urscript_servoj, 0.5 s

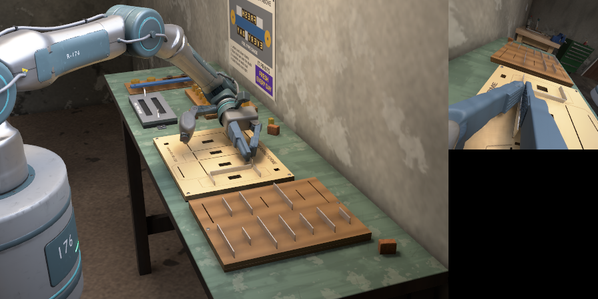R joints -61 83 50 -50 101 -39, 473 410 25, 38 -86 -34, -91 -42 4, 1. Torso joints 268. Base. Camera 586 -912 651, -12 90 -42, 99 11 -3
servoj([-1.0605, 1.4474, 0.8658, -0.8703, 1.7543, -0.6803])
rq_move(253)
set_torso([0.268])
set_base([0.000, 0.000, 0.0000])

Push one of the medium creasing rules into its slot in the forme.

servoj([-1.0668, 1.4982, 0.8063, -0.8965, 1.8030, -0.6891])
rq_move(255)
set_base([0.000, 0.000, -0.0001])
